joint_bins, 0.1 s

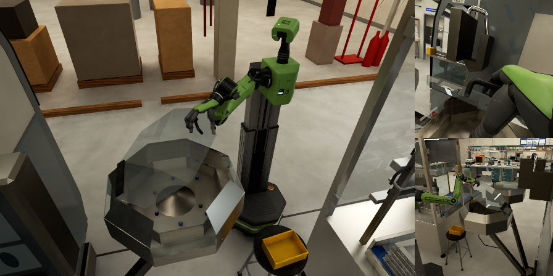R joints 57 52 95 -104 56, 534 -581 1452, 46 -27 -85, 10 -93 35, 86, tips 16 -16 122, 21 88 125, 4 82 118, -12 73 112. Torso joints 885. Camera 1380 -742 2072, -78 18 -61, 22 97 0

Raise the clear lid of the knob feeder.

128 128 128 128 128 255 128 128 128 128 129 128 128 130 128 128 131 128 128
